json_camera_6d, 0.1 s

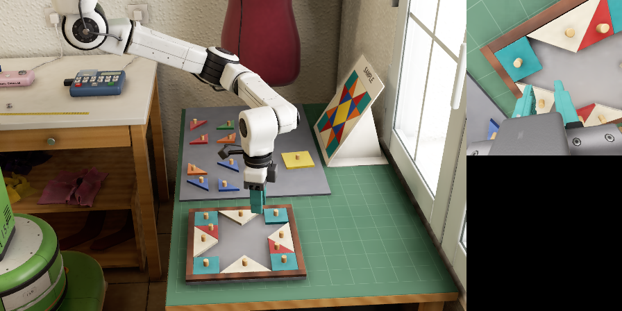R 63 121 1453, 4 86 51, -25 50 -83, 29. Base. Camera 1652, -3 -86 -51
{"arm": {"position": [0.063, 0.121, 1.453], "rotation": [0.969, 0.094, -0.230, -0.246, 0.500, -0.830], "gripper": 0.029}, "base": [0.000, 0.000, 0.000]}

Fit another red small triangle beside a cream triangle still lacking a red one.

{"arm": {"position": [0.043, 0.095, 1.499], "rotation": [0.972, 0.092, -0.214, -0.232, 0.500, -0.834], "gripper": 0.030}, "base": [0.000, 0.000, 0.000]}
